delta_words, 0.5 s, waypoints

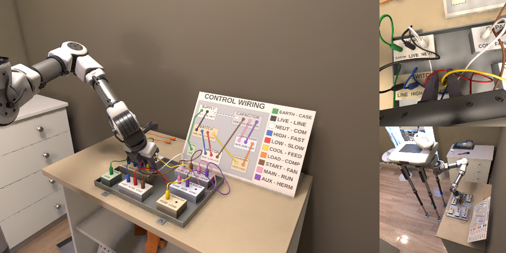R -142 502 833, 22 88 42, 89 -1 -46, 18. Base. Camera 560, 0 39 92, 100 -1 0

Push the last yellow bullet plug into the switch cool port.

R right 4 down 6 away 6 B500500500
